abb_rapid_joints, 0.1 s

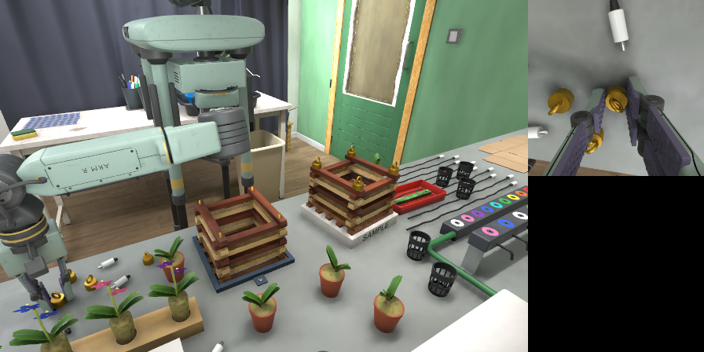R joints 12 103 95 84 76 87 -106, 569 -466 21, -1 0 -100, 21 -98 0, 22. Torso joints 582. Base. Camera 1097 -297 471, -79 41 -46, 47 88 -1
MoveAbsJ [11.5,103.3,95.0,83.7,75.9,86.5,-106.4], vmax, fine, tool0;
g_MoveTo 21.9;
Set_torso [581.5];
Set_base [0.0,0.0,0.0];

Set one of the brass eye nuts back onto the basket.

MoveAbsJ [11.4,106.5,92.9,82.4,73.0,89.3,-109.9], vmax, fine, tool0;
g_MoveTo 16.2;
